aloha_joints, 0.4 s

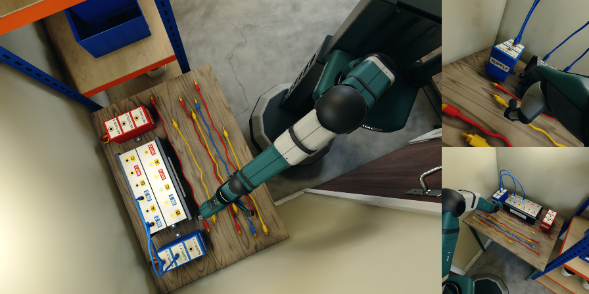R joints 26 44 101 -8 21, 650 -254 54, 23 13 -96, 73 -68 8, 11, tips 17 28 106, 17 66 108, 6 43 74. Torso joints 657. Base. Camera 522 -269 1032, -11 -6 -99, -42 91 -1
[0.447, 0.766, 1.757, -0.148, 0.375, 0.12, 0.017, 0.028, 0.106, 0.017, 0.066, 0.108, 0.006, 0.043, 0.074, 0.657, 0.000, 0.000, 0.000]

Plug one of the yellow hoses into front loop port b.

[0.446, 0.785, 1.753, -0.165, 0.378, 0.12, 0.017, 0.028, 0.107, 0.017, 0.066, 0.108, 0.006, 0.043, 0.074, 0.657, 0.000, 0.000, 0.000]
